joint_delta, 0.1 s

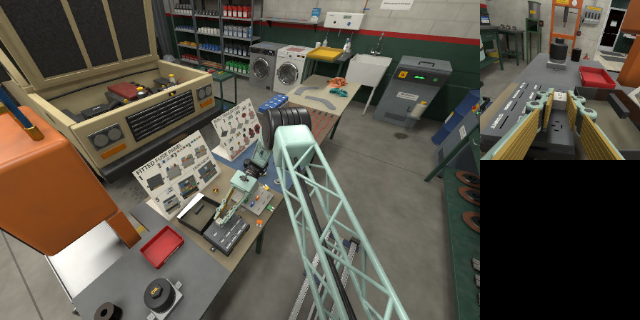R joints -43 76 74 39 93 20, 386 619 69, -94 -1 -35, -1 100 0, 27. Torso joints 295. Camera 47 260 871, 60 44 -67, 59 -80 0

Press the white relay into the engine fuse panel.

R500500500500500500515
